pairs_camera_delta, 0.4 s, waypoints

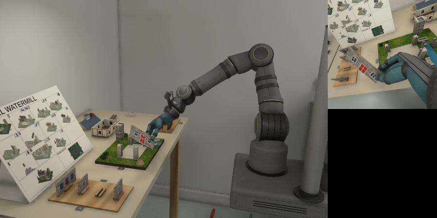R -46 108 1163, -24 73 -64, -73 30 61, 0, tips 12 33 105, 20 46 106, 5 46 105. Base. Camera 566, 1 -95 -30

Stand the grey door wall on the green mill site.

position x=-14 y=-30 z=+43 rotation rx=+25.1 ry=-13.0 rz=+1.7 grip=-1 thumb thumb_x=+1 thumb_y=+13 thumb_z=-5 index index_x=-1 index_y=-7 index_z=-3 middle middle_x=+0 middle_y=-5 middle_z=-3 | base forward=+0 left=+0 turn_left=+0.0
